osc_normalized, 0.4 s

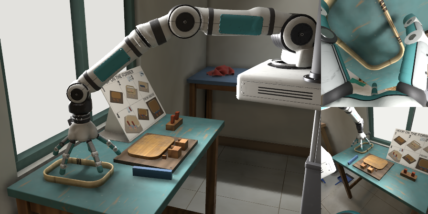R 634 396 59, 0 -1 -100, -97 -26 0, 158, tips 0 -118 127, 94 -31 142, 69 95 129, -69 95 129, -94 -31 142. Camera -183 1170 582, 52 -80 -29, -84 -54 -1

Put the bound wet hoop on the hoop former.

[0.019, -0.006, -0.136, 0.018, 0.005, 0.000, -1.00, 0.000, 0.000, 0.000, 0.000, 0.000, 0.000, 0.000, 0.000, 0.000, 0.000, 0.000, 0.000, 0.000, 0.000, 0.000]
